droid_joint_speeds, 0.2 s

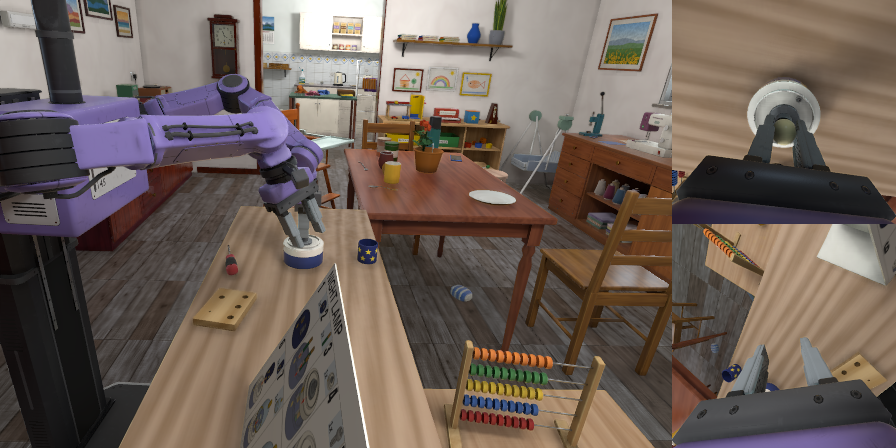R joints 111 45 75 100 64 84 80, 587 -170 1004, 38 6 -92, -68 -65 -33, 46. L joints 112 28 52 87 91 77 -151, 552 156 872, 0 0 -100, -6 100 0, 28. Torso joints 716. Base. Camera 643 -925 1328, 0 93 -37, 100 2 5

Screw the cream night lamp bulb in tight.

[0.00, 0.00, 0.00, 0.00, 0.00, 0.00, 0.00, 0.51, 0.00, 0.00, 0.00, -0.01, 0.00, 0.01, 0.00, 0.57, 0.001, 0.000, 0.000, 0.00]
